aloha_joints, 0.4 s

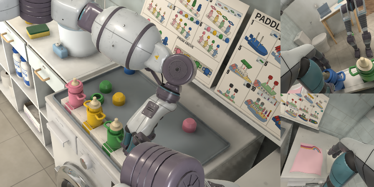R joints 104 65 -72 103 -113 72 -142, 770 -378 303, 0 0 -100, 100 0 0, 119, tips 21 -14 152, 30 130 154, 6 130 154. L joints 110 16 -102 61 -48 86 75, 751 -21 122, 1 -1 -100, 82 58 0, 41, tips 22 -26 153, 34 -88 155, 9 -88 154. Torso joints 492. Camera 531 -653 912, 23 71 -66, 96 -26 6
[1.922, 0.283, -1.785, 1.072, -0.842, 1.499, 1.302, 0.35, 0.022, -0.026, 0.153, 0.034, -0.088, 0.155, 0.009, -0.088, 0.154, 1.820, 1.136, -1.251, 1.793, -1.970, 1.263, -2.475, 1.00, 0.021, -0.014, 0.152, 0.030, 0.130, 0.154, 0.006, 0.130, 0.154, 0.492]

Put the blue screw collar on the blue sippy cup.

[1.946, 0.078, -1.871, 0.934, -1.083, 1.897, 0.532, 0.22, 0.023, -0.043, 0.150, 0.033, -0.079, 0.153, 0.009, -0.081, 0.152, 1.821, 1.135, -1.250, 1.793, -1.969, 1.263, -2.474, 1.00, 0.021, -0.014, 0.152, 0.030, 0.130, 0.154, 0.006, 0.130, 0.155, 0.492]
